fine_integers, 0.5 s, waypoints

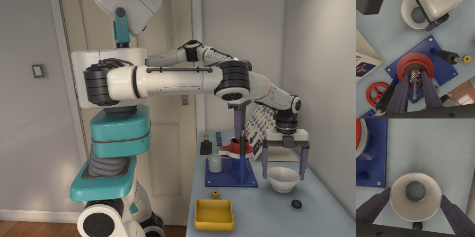R 595 -123 55, 0 0 -100, 96 -27 0, 111. L 485 18 167, 0 0 -100, -64 -77 0, 26. Base. Camera 186 -839 495, 6 96 -27, 99 -8 -6
59462,-12252,5470,25025,18976,-60,11072,48478,1806,16717,29547,-10672,-31,2558,0,0,0

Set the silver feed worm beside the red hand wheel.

59471,-12249,5854,25003,19020,-48,12772,48476,1812,17214,29550,-10675,-25,0,0,1,0
